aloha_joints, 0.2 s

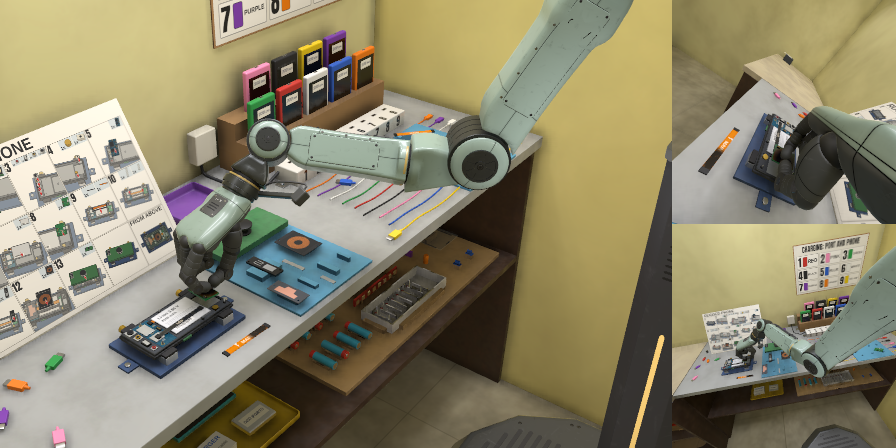R joints -32 21 77 37 -67 -54, 529 439 51, 3 18 -98, 16 97 18, 0, tips 20 44 129, 25 66 132, 8 54 76, -14 51 67. Torso joints 682. Camera -282 1248 874, 48 -70 -52, -82 -57 1
[-0.559, 0.360, 1.340, 0.642, -1.165, -0.941, 0.00, 0.020, 0.044, 0.129, 0.025, 0.066, 0.132, 0.008, 0.054, 0.076, -0.014, 0.051, 0.067, 0.682]

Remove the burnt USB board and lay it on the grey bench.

[-0.618, 0.358, 1.345, 0.614, -1.149, -0.886, 0.00, 0.025, 0.062, 0.118, 0.029, 0.049, 0.121, 0.008, 0.054, 0.076, -0.014, 0.051, 0.067, 0.682]
